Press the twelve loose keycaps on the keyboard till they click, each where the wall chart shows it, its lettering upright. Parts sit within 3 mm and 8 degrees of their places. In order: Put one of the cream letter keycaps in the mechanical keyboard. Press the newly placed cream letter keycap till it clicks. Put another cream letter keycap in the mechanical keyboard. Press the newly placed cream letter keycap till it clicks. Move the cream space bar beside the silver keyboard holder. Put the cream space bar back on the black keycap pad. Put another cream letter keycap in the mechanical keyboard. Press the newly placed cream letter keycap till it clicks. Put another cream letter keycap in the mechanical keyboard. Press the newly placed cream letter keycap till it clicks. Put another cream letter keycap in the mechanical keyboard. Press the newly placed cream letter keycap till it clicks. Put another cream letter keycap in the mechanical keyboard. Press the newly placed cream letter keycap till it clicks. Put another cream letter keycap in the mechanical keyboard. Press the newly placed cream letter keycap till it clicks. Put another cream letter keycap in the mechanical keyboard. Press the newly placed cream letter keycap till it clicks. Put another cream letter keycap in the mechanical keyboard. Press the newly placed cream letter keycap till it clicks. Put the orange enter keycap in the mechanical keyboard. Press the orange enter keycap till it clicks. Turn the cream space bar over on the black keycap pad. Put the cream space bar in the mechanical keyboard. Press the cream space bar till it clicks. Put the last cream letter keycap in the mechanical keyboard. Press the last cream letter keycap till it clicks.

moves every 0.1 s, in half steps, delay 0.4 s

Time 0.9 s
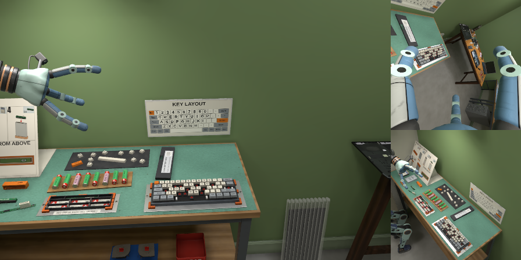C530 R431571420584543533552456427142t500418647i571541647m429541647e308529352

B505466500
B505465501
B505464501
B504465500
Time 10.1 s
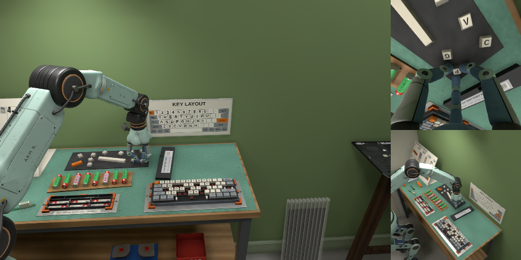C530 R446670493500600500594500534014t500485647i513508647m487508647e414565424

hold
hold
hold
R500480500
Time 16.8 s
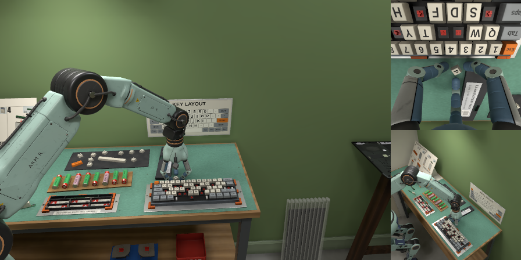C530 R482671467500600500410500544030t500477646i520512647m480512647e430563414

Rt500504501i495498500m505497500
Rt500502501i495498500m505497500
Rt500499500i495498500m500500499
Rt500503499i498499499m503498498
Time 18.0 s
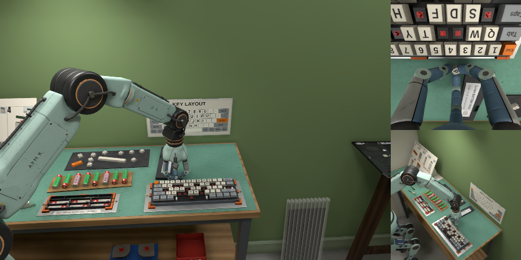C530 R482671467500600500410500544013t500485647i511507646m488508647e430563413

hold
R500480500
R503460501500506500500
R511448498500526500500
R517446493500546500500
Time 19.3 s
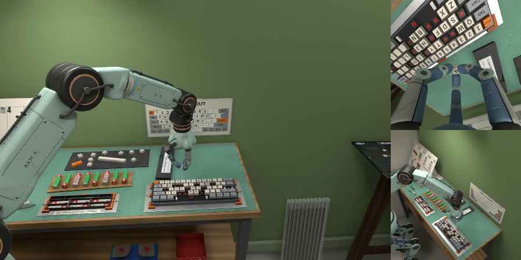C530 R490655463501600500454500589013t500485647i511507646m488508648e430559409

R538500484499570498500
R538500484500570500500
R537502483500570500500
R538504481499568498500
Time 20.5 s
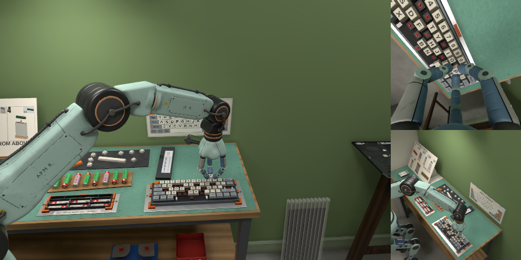C530 R515658452500600499581501558013t500485647i511506646m487507647e445570405

R500500500500498500500
R500506500
R503512501501496502500
R503516501i498498499
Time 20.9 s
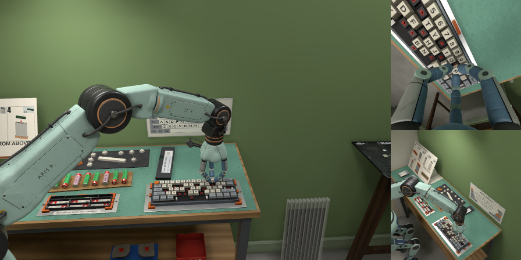C530 R516659452500600499582500557013t500485647i511506646m487507647e447571406

R502514499500498500500
R500508500
hold
hold
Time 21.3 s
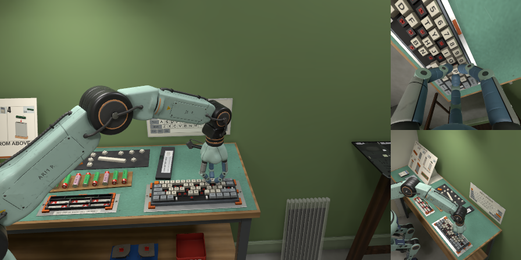C530 R516661452500600500581500559013t500485647i511506646m487507647e447572406

R500502500
R500502500500502500500
hold
hold
Rt500504498i498499499m504496497
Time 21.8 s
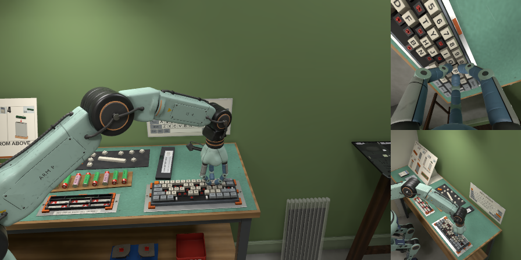C530 R516663452500600500581500559013t500484647i512506647m488507647e448573406

Rt500501500i499500500m501499500
Rt500499500i501501500m499501500
Rt500497500i503502500m497502500
R501502502t500496500i504502500m496502500
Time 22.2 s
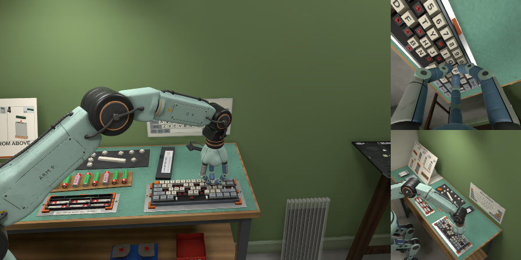C530 R516663452500600500581500558013t500484647i512506647m488507647e447573406

hold
Rt500497500m497502501
Rm497501501
Rm497501501
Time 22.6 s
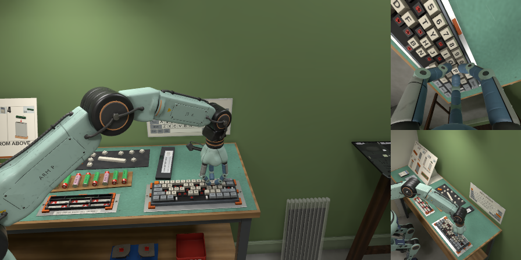C530 R516663452500600500581500558016t500482647i513507647m487508647e447573406

Rt500501500
Rm497502501
hold
Rm497502501
Rt500506500i495498500m504498500
R500500500m505497500
R500498500t500506500i495497500
R499496498t500506499i495497499m505497499
R501498497t500506500i495497500m505497500
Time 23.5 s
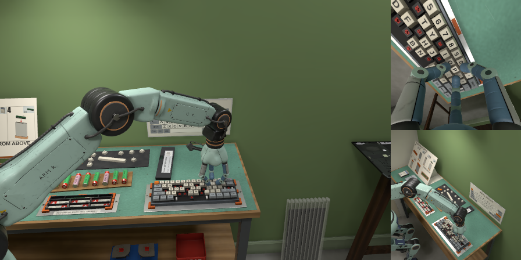C530 R516663452500600500581500558022t500480647i516509647m484509647e448573406

Rt500506500i495497500m505497500
R502502499t500505500i496498500m505497500
R502502499t500502499i498499499m502499499
Rt500505497i493496496m506496496
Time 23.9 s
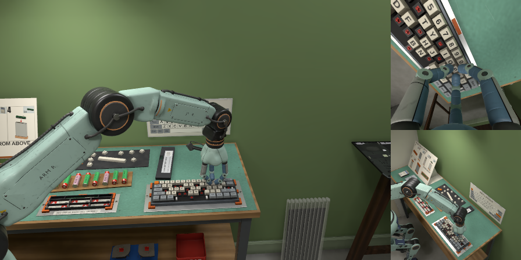C530 R516662452500600500581500558009t500487647i510506647m489507647e447573406

R500506500t500507496i491495495m509495495
R500508500
R499508498500506500500
R500508500500510500500
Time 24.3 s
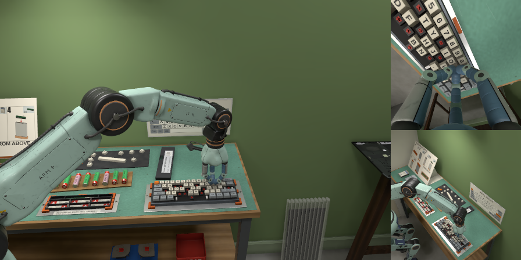C530 R516662451500600500581500558000t500492647i507504647m493504647e448573406

R500514500
R500518500
R499526498
R499532498
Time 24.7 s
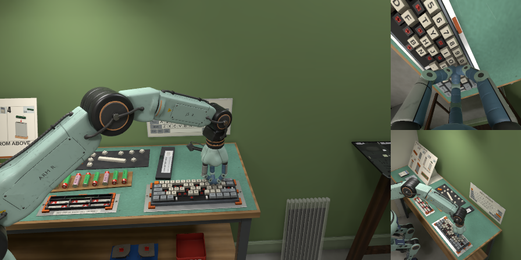C530 R516663451500600500582500557000t500493646i506504647m494504647e448573406

R499532498
hold
hold
R499514498t500504498i494497497m506497497
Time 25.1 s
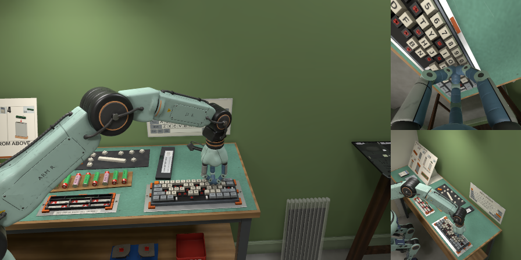C530 R516663451501600500584499555000t500493646i506503646m494504647e448573406

R497496502t500495500i503502499m497502499
R480470516498498501500t500485500i513507500m487507500
R459448532500494500500t500483500i516509500m484509500
R434456552500484500500t500486500
R418476568500470500500
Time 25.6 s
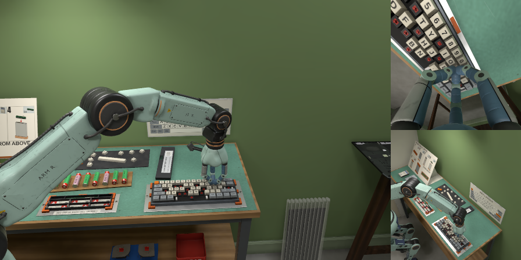C530 R516663451500600500584500555000t500493646i506504647m494504646e448573406

R411488575500458500500
R407494577501450502500
R408498574499448503500
R408498574500446500500
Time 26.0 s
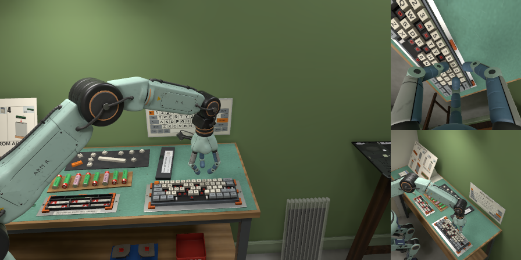C530 R505655460501600500578500562033t500475646i521512646m479512646e442568408

R409500576500446500500
R411502575501448502500
R407504577501446502500
R409504573501448502500
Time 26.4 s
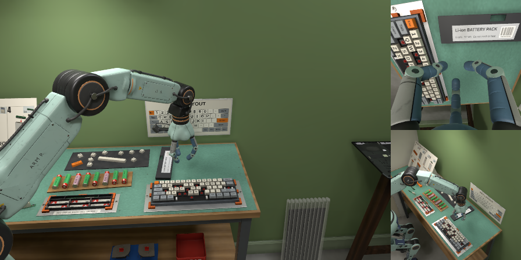C530 R485653477500600500549500587037t500474646i523513646m477513646e431565414

R408510574501450502500
R414522570500456500500
R426538562500468500500
R440550550501480502500
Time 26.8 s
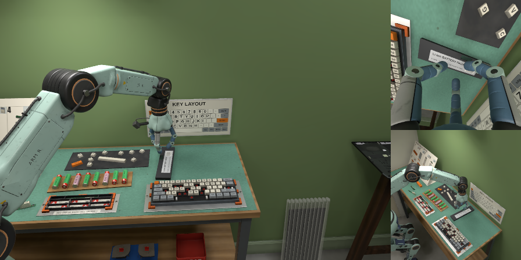C530 R464654493501600500510500599037t500474646i523513646m477513646e422566421

R465550531
R486540512500498500500
R497524502
hold
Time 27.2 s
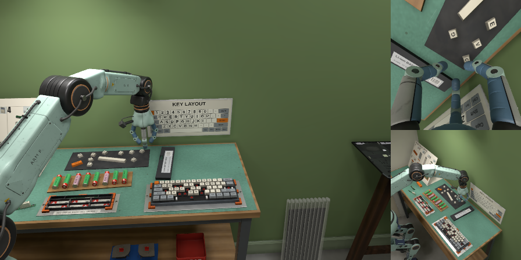C530 R446660508501600499481501598037t500474646i523513646m477513646e415574429

hold
hold
R500506500t500504500i496498500m504498500
R500512500
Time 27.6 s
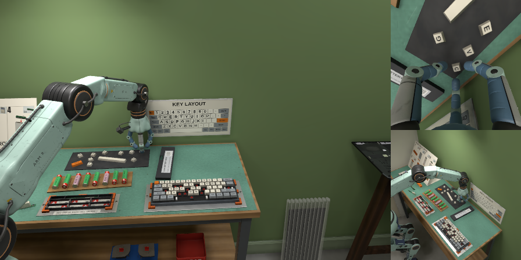C530 R443667511500600499479501598037t500474646i523513646m477513646e413580433

R500514500501498502500t500504500i496498500m504498500
R500512500t500504500i496498500m504497500
R500508500500500500500t500504500i496498500m504497500
R500504500t500504500i496497500m504497500
Rt500504500i496497500m504498500
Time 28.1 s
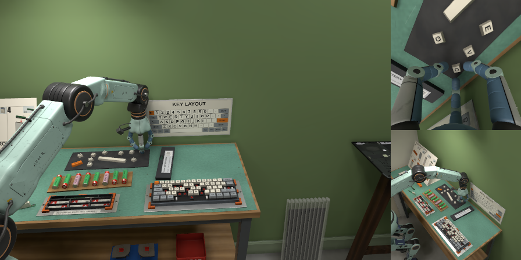C530 R443668511500600499479501598031t500477646i520512647m480512646e414580433

Rt500504500i496497500m505498500
Rt500504500i496498500m505498500
Rt500504500i495498500m505497500
Rt500501499i497498498m503498498
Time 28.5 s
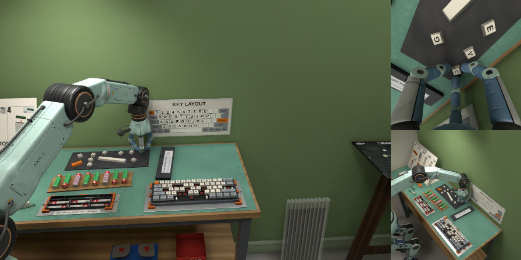C530 R443670511500600500478500598022t500481646i516509647m484509647e414581434

R499502498500500500500t500502498i495497497m505497497
Ri496497497
R500502500t500503499i497498498
hold
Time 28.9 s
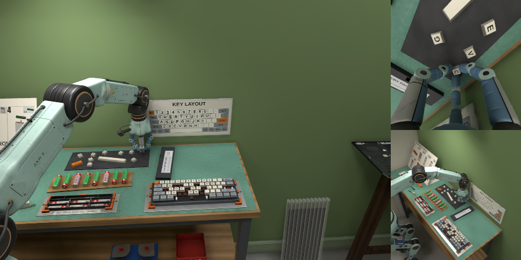C530 R443670511500600500478500598015t500485647i513507647m486508648e414580434

hold
R500484500
R502464496
R513444479500504500500
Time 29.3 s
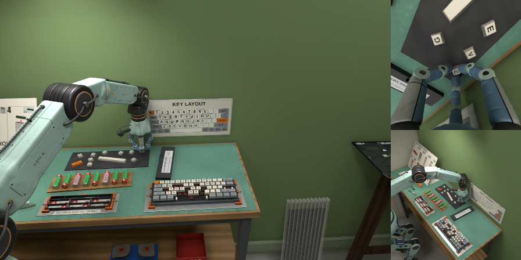C530 R443670510500600500478500598014t500484646i512507646m487507647e414580433

R525436459500512500500
R540444434500524500500
R554460413500534500500
R559476402498542501500
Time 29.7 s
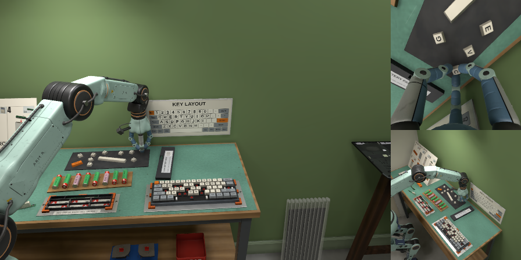C530 R443666510500600500478500598014t500484646i512507646m487508647e414578433

R560488399498548501500
R563494397499550498500
R561498401499548498500m503497498
R562500398498550501500
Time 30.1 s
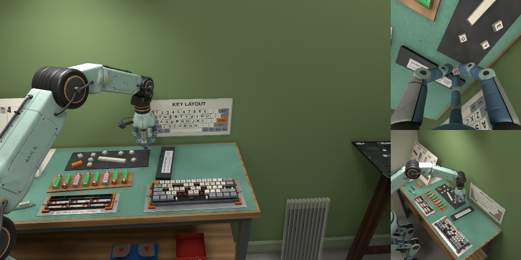C530 R452655496500600501495499600014t500484646i512507646m487508647e415564422

R562502398498548501500
R562506398497546499500
R559510402499542498500
R554518413499530498500
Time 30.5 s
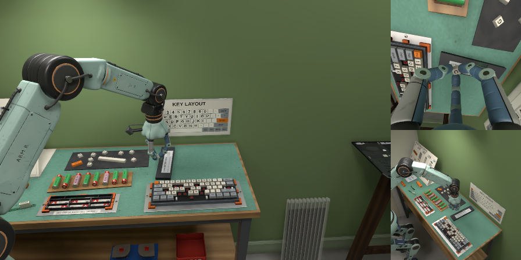C530 R466653474500600501532499595014t500484646i512507646m487507647e419553411

R548528422498520501500
R530536451498510501500
R514536478
R506524494499500498500
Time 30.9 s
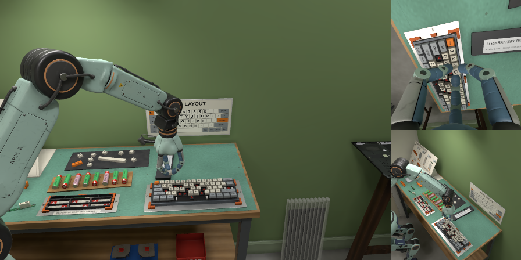C530 R479654452500600501562499578014t500484646i512507646m487507646e423548402

R501512497
R498504501
hold
hold
